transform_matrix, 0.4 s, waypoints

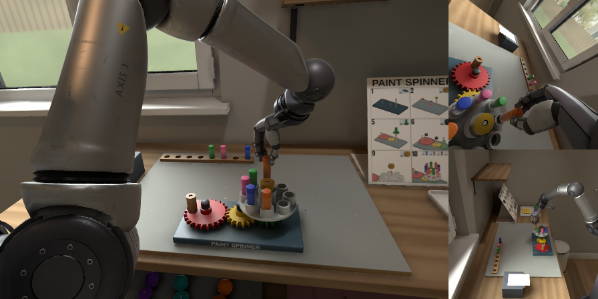R 328 -475 163, 0 0 -100, 97 24 0, 12, tips 13 26 105, 20 51 105, 6 50 105, -8 35 49. Base. Camera -146 -245 435, 87 -25 -43, -30 -95 -6
matrix: -0.236 0.972 0.000 0.328 0.972 0.236 -0.004 -0.475 -0.004 -0.001 -1.000 0.163; gripper: 0.012; thumb: 0.013 0.026 0.105; index: 0.020 0.051 0.105; middle: 0.006 0.050 0.105; ring: -0.008 0.035 0.049
base: 0.000 0.000 0.000

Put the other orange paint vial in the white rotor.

matrix: -0.230 0.973 0.012 0.327 0.973 0.230 0.001 -0.475 -0.002 0.012 -1.000 0.160; gripper: 0.000; thumb: 0.013 0.032 0.103; index: 0.020 0.048 0.104; middle: 0.005 0.047 0.104
